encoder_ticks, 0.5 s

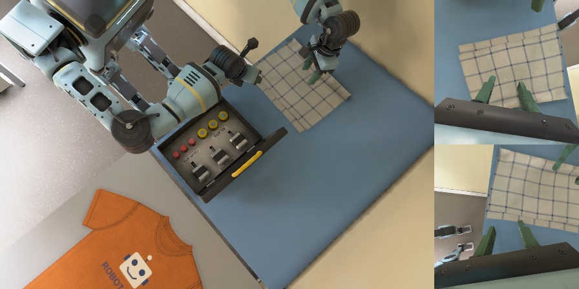R joints 111 14 -89 95 -102 62 -13, 504 86 877, 14 44 -89, 98 4 17, 48. L joints 115 19 -84 44 -81 92 -110, 658 188 887, -13 -21 -97, -72 69 -6, 48. Torso joints 382. Base. Camera 783 -400 1829, -24 23 -94, 82 56 -7
3313,2207,1031,3126,891,2757,1899,48,3352,2265,1087,2545,1122,3090,800,48,382,0,0,2048

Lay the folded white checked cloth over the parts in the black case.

3248,2197,1099,2951,919,2661,1950,48,3322,2353,1113,2534,1153,3055,1002,48,382,0,0,2048
